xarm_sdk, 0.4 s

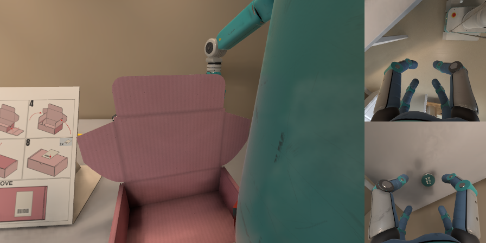R 338 -716 948, 1 2 -100, 71 -70 -1, 88, tips 0 -51 123, 51 0 123, 0 51 123, -51 0 123. L 380 190 984, 14 1 -99, -70 -71 -11, 44, tips 0 29 123, 29 0 123, 0 -29 123, -29 0 123. Base. Head -60 23. Camera 122 -80 1128, 46 -80 -40, -87 -50 0
right.set_servo_cartesian([337.6, -716.5, 948.1, -179.7, -0.9, 45.3])
right.set_gripper_position(593)
right.move_thumb(0.0, -50.7, 123.0)
right.move_index(50.5, 0.0, 123.2)
right.move_middle(0.0, 50.7, 123.2)
right.move_ring(-50.6, 0.0, 123.2)
left.set_servo_cartesian([380.1, 189.7, 984.3, -173.8, -5.2, -45.1])
left.set_gripper_position(300)
left.move_thumb(0.0, 29.2, 123.2)
left.move_index(28.9, 0.0, 123.0)
left.move_middle(0.0, -28.6, 123.4)
left.move_ring(-28.9, 0.0, 123.1)
base.move(0.0, 0.0, 0.0)
head.move(-60.0, 23.3)

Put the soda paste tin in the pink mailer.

right.set_servo_cartesian([353.3, -731.9, 910.3, -179.7, -0.7, 45.2])
right.set_gripper_position(596)
right.move_thumb(0.0, -50.9, 123.0)
right.move_index(50.9, 0.0, 123.2)
right.move_middle(0.0, 51.0, 123.2)
right.move_ring(-50.6, 0.0, 123.1)
left.set_servo_cartesian([380.6, 189.6, 984.2, -173.9, -5.1, -45.1])
left.move_thumb(0.0, 29.7, 123.1)
left.move_index(29.0, 0.0, 122.9)
left.move_middle(0.0, -28.7, 123.3)
left.move_ring(-29.0, 0.0, 123.0)
head.move(-59.9, 23.3)
